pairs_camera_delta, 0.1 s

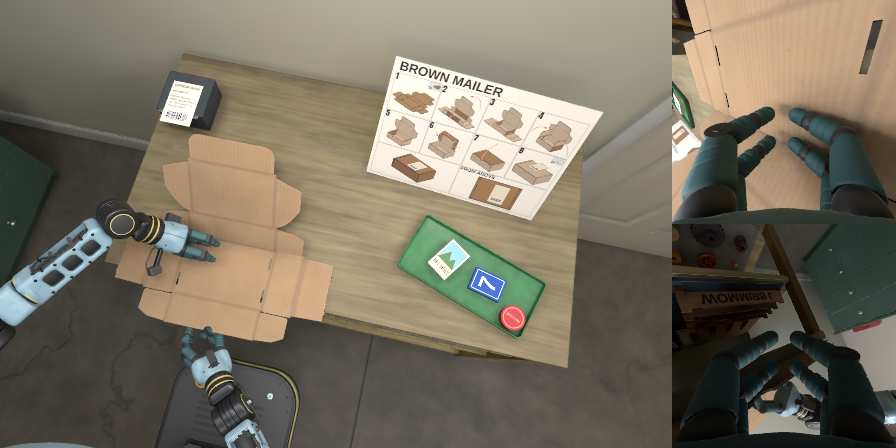R -324 257 1012, -53 -58 62, -84 26 -47, 11, tips 19 -13 131, 19 14 131, -19 13 131, -19 -13 131. L -303 63 1021, 59 34 73, -78 0 63, 13, tips 19 12 129, 19 -17 131, -19 -17 131, -19 12 129. Base. Camera 1840, 0 -27 -96

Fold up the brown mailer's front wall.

R: position x=-11 y=-15 z=-30 rotation rx=-1.1 ry=+1.2 rz=-0.3 grip=-1 thumb thumb_x=+0 thumb_y=+0 thumb_z=+0 index index_x=+0 index_y=+0 index_z=+0 middle middle_x=+0 middle_y=+0 middle_z=+0 ring ring_x=+0 ring_y=+0 ring_z=+0 | L: position x=+1 y=+3 z=+4 rotation rx=+0.0 ry=+0.1 rz=-0.1 grip=+8 thumb thumb_x=+0 thumb_y=+8 thumb_z=+3 index index_x=+0 index_y=+0 index_z=+0 middle middle_x=+0 middle_y=-1 middle_z=+0 ring ring_x=+0 ring_y=+8 ring_z=+3 | base forward=+0 left=+0 turn_left=+0.0
